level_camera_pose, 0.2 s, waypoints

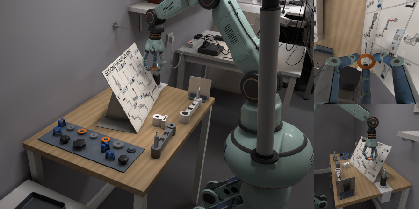R 9 574 1434, 0 100 -1, -81 0 59, 38, tips 0 -28 146, 23 13 146, -24 14 146. Base. Camera 1529, 2 48 88, 100 -5 0
R502644608500600499419500559038t500500500i500500500m500500500 B500500500

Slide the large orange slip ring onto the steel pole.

R504643622500600500419500559024t500509497i488494496m511494496
